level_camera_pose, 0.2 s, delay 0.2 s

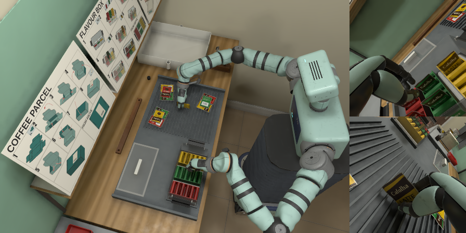R 71 1311 875, 0 100 0, -26 0 -97, 0, tips 14 34 105, 19 44 106, 4 45 105. L 115 1196 468, -13 99 2, 97 13 -22, 10, tips 13 -28 104, 17 -51 106, 3 -50 105. Base. Camera 1343, 2 85 52, 100 -2 0
R518828469500600500474500403000t500500500i500500500m500500500 L529799367487599502597513478010t500500500i500500500m500500500 B500500500

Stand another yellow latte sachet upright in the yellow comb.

Rt502517493i498489495m500494498 L529798367487599502597513478010i500501500
